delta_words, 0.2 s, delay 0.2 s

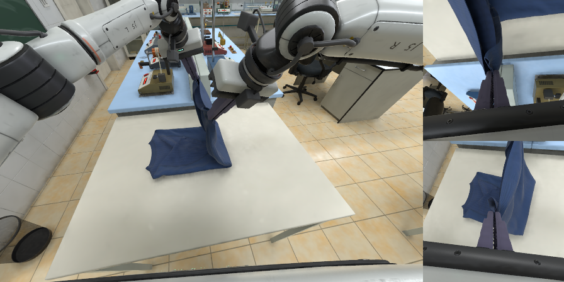R 5 246 323, -42 82 38, 89 30 33, 3. L -68 245 575, 17 84 51, -97 23 -5, 3. Base. Head -3 48. Camera 1333, 0 74 67, 100 0 0

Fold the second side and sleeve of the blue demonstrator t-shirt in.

R left 5 down 1 near 1 tipaway 0 open 1 L left 4 down 1 near 1 tipaway 0 open 1 B500500500
